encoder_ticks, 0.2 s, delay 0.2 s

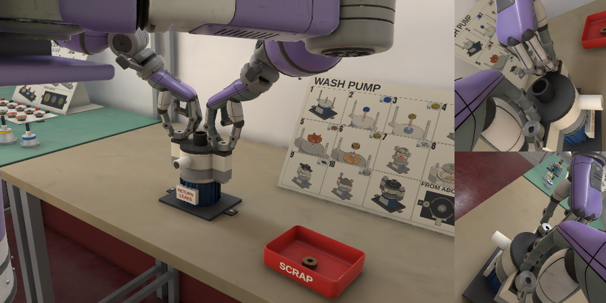R joints 98 38 -100 87 117 -52 -55, 470 -62 157, 0 -1 -100, -3 100 -1, 17, tips 15 31 124, 25 64 126, 6 63 124, -10 41 58. L joints 100 44 -103 106 74 -40 16, 468 63 157, 0 0 -100, -61 79 1, 17, tips 15 -31 124, 24 -62 126, 6 -64 125, -10 -41 58. Torso joints 519. Base. Camera -167 -525 416, 77 55 -33, 59 -81 3
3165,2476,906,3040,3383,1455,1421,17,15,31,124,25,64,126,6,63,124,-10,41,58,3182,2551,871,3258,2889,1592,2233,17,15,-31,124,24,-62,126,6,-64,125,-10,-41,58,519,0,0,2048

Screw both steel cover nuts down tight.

3288,2505,720,3200,3122,1698,1993,3,17,45,120,23,56,124,6,58,123,-10,42,57,3139,2510,930,3096,3285,1508,1583,3,16,-42,120,23,-56,124,5,-56,123,-10,-42,57,521,0,0,2048
